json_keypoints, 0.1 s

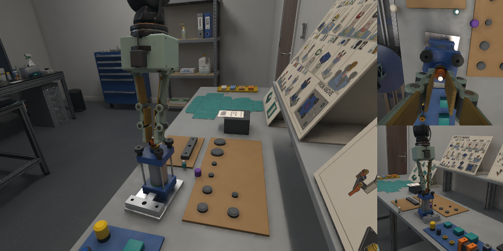R 644 146 997, -8 -19 -98, 89 -45 2, 21. Camera 707 -368 1248, 6 91 -42, 99 -9 -5
{"arm": {"points": [653.6, 169.2, 1114.0, 626.0, 155.1, 996.3, 662.5, 136.7, 997.0]}}

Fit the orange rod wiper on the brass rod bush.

{"arm": {"points": [652.5, 168.1, 1107.1, 629.8, 152.1, 989.3, 657.7, 138.1, 990.0]}}
